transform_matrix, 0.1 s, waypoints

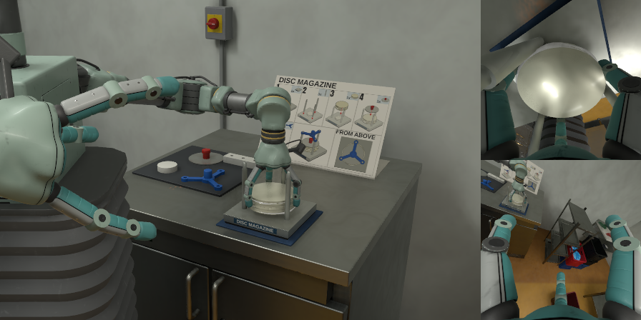R 317 -419 1331, 68 68 -25, 71 -71 1, 142, tips 0 -82 147, 71 41 147, -71 41 147. L 521 280 966, 0 -1 -100, 88 -48 0, 119, tips 0 68 147, 58 -34 147, -57 -33 147. Base. Camera 420 -897 1496, 2 94 -34, 100 -2 1
right matrix: 0.173 0.708 0.685 0.317 0.183 -0.706 0.684 -0.419 0.968 0.007 -0.252 1.331; gripper: 0.142; thumb: 0.000 -0.082 0.147; index: 0.071 0.041 0.147; middle: -0.071 0.041 0.147
left matrix: 0.480 0.877 -0.003 0.521 0.877 -0.480 -0.006 0.280 -0.006 0.000 -1.000 0.966; gripper: 0.119; thumb: 0.000 0.068 0.147; index: 0.058 -0.034 0.147; middle: -0.057 -0.033 0.147
base: 0.000 0.000 0.000

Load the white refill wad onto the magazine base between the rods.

right matrix: 0.172 0.708 0.685 0.317 0.183 -0.706 0.684 -0.419 0.968 0.008 -0.251 1.331
left matrix: 0.480 0.877 -0.001 0.521 0.877 -0.480 -0.005 0.280 -0.005 0.001 -1.000 0.966; gripper: 0.103; thumb: 0.000 0.058 0.148; index: 0.044 -0.025 0.148; middle: -0.044 -0.026 0.148
